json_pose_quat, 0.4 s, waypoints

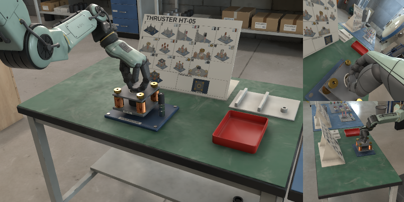R 607 155 109, 1 0 -100, 35 -94 0, 20, tips 20 37 148, 31 76 149, 8 77 150, -13 51 67. Base. Camera -22 -589 565, 60 64 -47, 71 -70 -5
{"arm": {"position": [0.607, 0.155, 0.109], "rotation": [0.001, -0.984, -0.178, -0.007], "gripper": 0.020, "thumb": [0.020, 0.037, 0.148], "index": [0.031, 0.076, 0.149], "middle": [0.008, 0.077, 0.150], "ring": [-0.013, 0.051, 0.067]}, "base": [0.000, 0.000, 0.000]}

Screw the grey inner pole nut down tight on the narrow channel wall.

{"arm": {"position": [0.608, 0.154, 0.109], "rotation": [0.001, -0.994, 0.113, -0.002], "gripper": 0.005, "thumb": [0.020, 0.053, 0.143], "index": [0.030, 0.069, 0.147], "middle": [0.007, 0.069, 0.146]}}
